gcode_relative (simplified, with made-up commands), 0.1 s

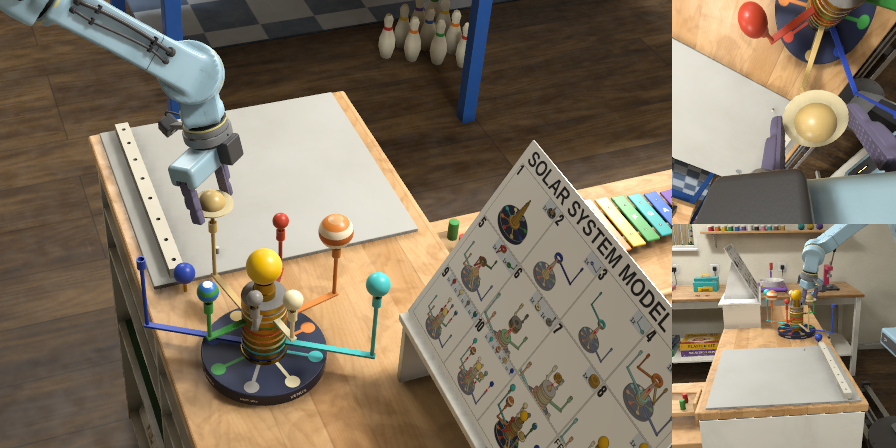R 567 -7 201, 16 -16 -97, -76 -65 -2, 60. Base. Camera 239 -1226 1236, 29 70 -66, 94 -35 4

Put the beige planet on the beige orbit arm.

G91 G1 X0.0 Y-0.3 Z-2.8 A0.0 B0.0 C0.0 S50.4
